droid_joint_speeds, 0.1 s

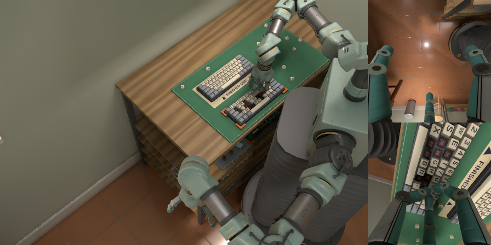R joints 94 54 -110 139 -129 93 -85, 329 -231 69, 0 -1 -100, 80 -60 1, 7, tips 0 -6 145, 16 7 147, -11 5 147. L joints 120 74 -105 107 -122 126 -100, 403 434 245, 0 0 -100, 0 -100 0, 142, tips 0 82 147, 71 -41 147, -71 -41 147. Torso joints 343. Base. Camera 257 825 1386, 21 -50 -84, -94 -34 -4

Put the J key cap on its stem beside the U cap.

[-0.08, -0.09, -0.05, -0.02, -0.05, -0.08, -0.06, 1.00, 0.000, 0.000, 0.000, 0.000, 0.000, 0.000, 0.000, 0.000, 0.000, 0.00, 0.00, 0.00, 0.01, 0.00, 0.00, 0.01, 0.00, 0.000, 0.000, 0.000, 0.000, 0.000, 0.000, 0.000, 0.000, 0.000, 0.002, 0.000, 0.000, 0.00]
